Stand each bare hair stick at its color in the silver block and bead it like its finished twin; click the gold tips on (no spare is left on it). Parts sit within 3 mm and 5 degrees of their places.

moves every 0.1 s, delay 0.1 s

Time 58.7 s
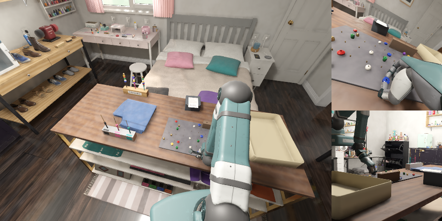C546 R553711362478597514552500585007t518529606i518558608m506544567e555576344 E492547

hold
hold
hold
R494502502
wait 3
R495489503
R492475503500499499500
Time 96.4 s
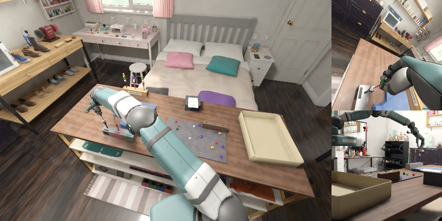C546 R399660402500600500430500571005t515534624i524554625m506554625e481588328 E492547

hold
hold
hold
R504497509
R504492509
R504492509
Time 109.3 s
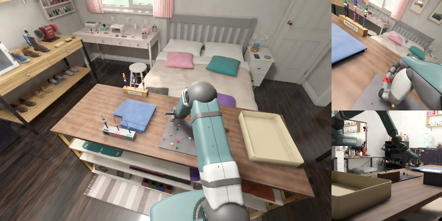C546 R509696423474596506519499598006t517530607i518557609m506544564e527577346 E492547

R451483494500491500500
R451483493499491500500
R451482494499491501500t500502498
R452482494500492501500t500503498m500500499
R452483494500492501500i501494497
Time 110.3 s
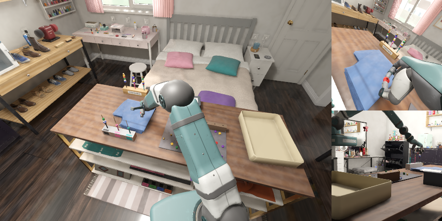C546 R454674413474597497486499599004t517532606i518558609m506545563e504568333 E492547

R454484495499492500500t500503498i502492496
R453486495499492500500
R452487496500492501500i502491495
R452489496500492501500i501492496
R453492496499493501500t500502498
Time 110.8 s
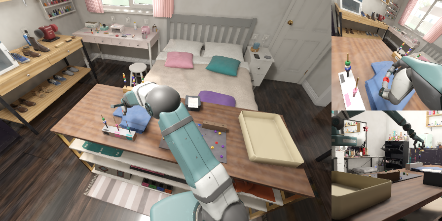C546 R430665409475597494473499596004t518532607i519558609m506545563e497571330 E492547

R455495497499493501500t500501498i500493496
R459497498500493501500i500494497
R468499500500495501500t500500499
R479501502499496501500
R489501504m500499501
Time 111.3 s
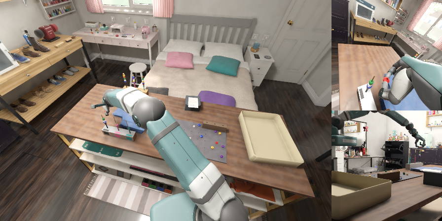C546 R405662404476597490462500592005t518531606i518558609m506545563e486581328 E492547

R495501505m500499502
R499501506500499501500
hold
hold
hold
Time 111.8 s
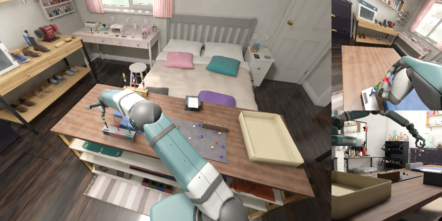C546 R402662403476597490460499592005t518530607i518557608m506544565e485583328 E492547

hold
R503502507
R502503506
R500504506499499500500
R499504506
R499504506
R500504506500499501500
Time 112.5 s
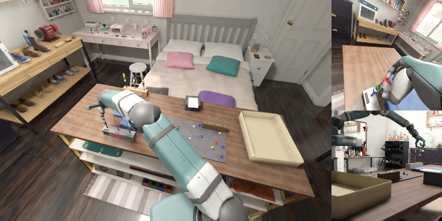C546 R400663403476597490460500592005t518530607i518557608m506544565e484584328 E492547

R501505506
R502506506
R502506507
R503507507499499500500
R503507507
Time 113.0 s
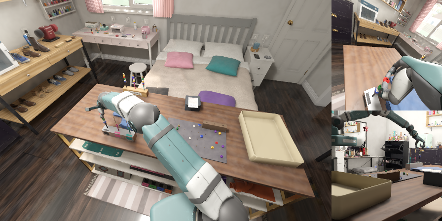C546 R400665402476597490459499591005t518530607i518557608m506544565e483585328 E492547

R503506508
R503506508
hold
hold
hold
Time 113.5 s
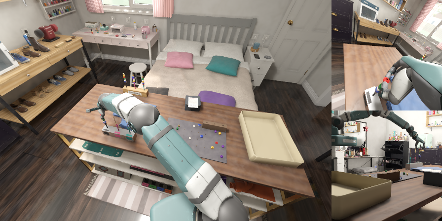C546 R400667402476597490459500591005t518530607i518557608m506544565e483586329 E492547

hold
R503508508
R503514508
R503517509
R502514509
R502509508
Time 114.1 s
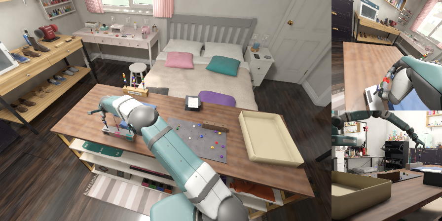C546 R400672403477597490459500591005t518530607i518557608m506544565e482589329 E492547

hold
hold
hold
R504500508t499501500i500497499
R503498508t501500500i500499500
R503498507t500498500i500502500
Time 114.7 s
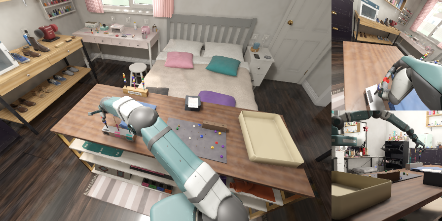C546 R400673403476597490459500591005t517530607i518558609m506544565e482590330 E492547

R503496507t500495500i500504499
R503486507t499491499i499511498m500500502
R505474507m500499505
R515467504500500501500t500499500i499507500m500499507
R528468501500502501500t500503500i500502500m500500506
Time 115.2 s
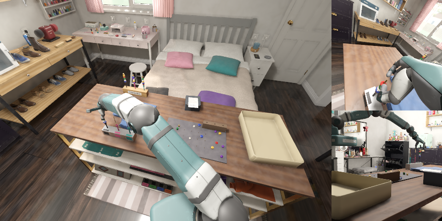C546 R400664403476597490459499591019t517522606i517568607m506544568e484582328 E492547

R542480497499503500500m500500504
R552494495499504500500i500499500m500500503
R557502494499504500500
R557505493499505500500
R557508493499505500500
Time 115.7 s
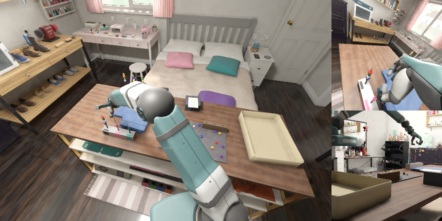C546 R423657397475596492466499594015t517525606i517568608m506543574e497562322 E492547

R557512494499505500500
R555518494499505500500
R554522494499506500500
R553525494499506500500
R551527495499506500500
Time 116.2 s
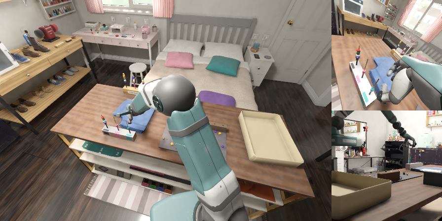C546 R450665390474596495477499597015t517525606i517568608m506543574e507554320 E492547

R550530495499506499500
R550531494499506500500
R550531494500507500500
R550530493500507500500
R549530493499508500500
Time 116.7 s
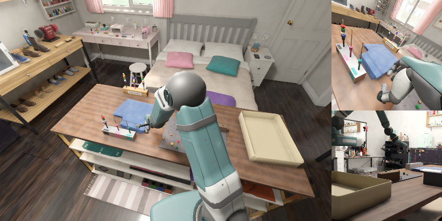C546 R475680385473596498490499599015t517525606i517568608m506543574e513556326 E492547

R549530493499508500500
R549531493500508500500
R549531492500509500500
R547529492500509500500
R543527493500509500500
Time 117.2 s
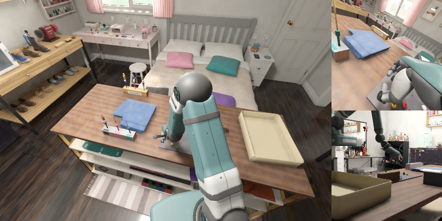C546 R499696379473596503506499600015t517525606i517568608m506543574e520564336 E492547

R534522495500507499500
R524516497500505499500
R516510499
R510506500500502500500
R505504501
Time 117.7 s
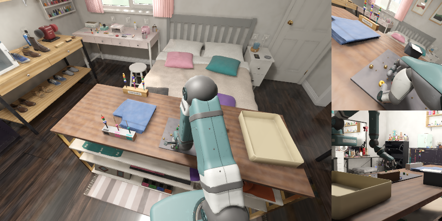C546 R512704376474596505516499599015t517525606i517568608m506543574e526569341 E492547

hold
hold
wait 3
R501501501
hold
hold
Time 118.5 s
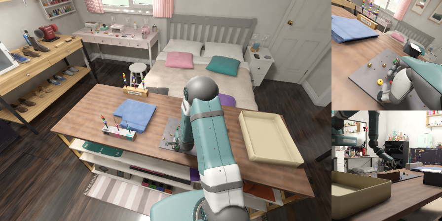C546 R513704376474596506516499599015t517525606i517568608m506543574e526569341 E492547

hold
R495509503499499500500
R491516505499497500500
R493518505
R498515503
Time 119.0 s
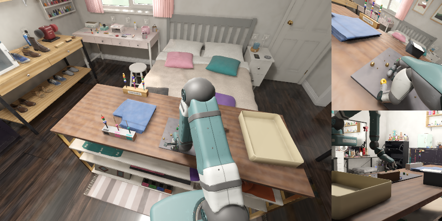C546 R510709377474597504514499599015t517525606i517568608m506543574e524573343 E492547

R500511501
R500507501
R501505501
R501503502500500500500
R501503502
hold
